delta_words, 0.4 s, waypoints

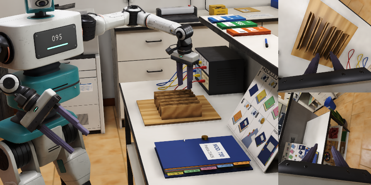R -206 572 1239, 74 65 -19, -67 73 -11, 60. L 184 662 2002, 2 98 18, -67 -12 73, 45. Base. Camera 786, -1 33 95, 100 4 0

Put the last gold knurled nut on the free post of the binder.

R right 0 L left 5 down 15 away 54 tipnear 5 ccw 26 tipright 2 B500500500
